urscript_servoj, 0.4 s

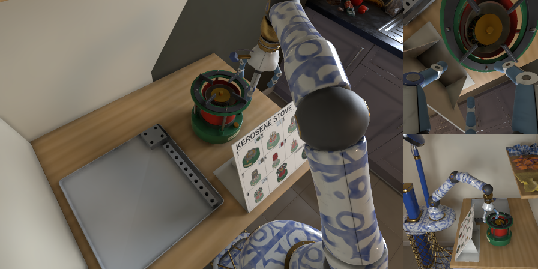R joints -1 39 -46 68 28 82 20, 555 -222 1120, 3 -1 -100, 48 -88 2, 97, tips 0 -57 147, 49 28 146, -49 28 147. Torso joints 571. Base. Camera 264 264 1636, 39 -37 -84, -62 -78 5
servoj([-0.0229, 0.6771, -0.7973, 1.1952, 0.4817, 1.4236, 0.3524])
rq_move(80)
set_thumb([0.000, -0.057, 0.147])
set_index([0.049, 0.028, 0.146])
set_middle([-0.049, 0.028, 0.147])
set_torso([0.571])
set_base([0.000, 0.000, 0.0000])

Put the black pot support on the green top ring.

servoj([-0.0810, 0.5486, -0.8745, 1.3393, 0.4241, 1.4200, 0.2933])
rq_move(79)
set_thumb([0.000, -0.058, 0.147])
set_middle([-0.049, 0.029, 0.146])
set_base([0.000, 0.000, 0.0004])
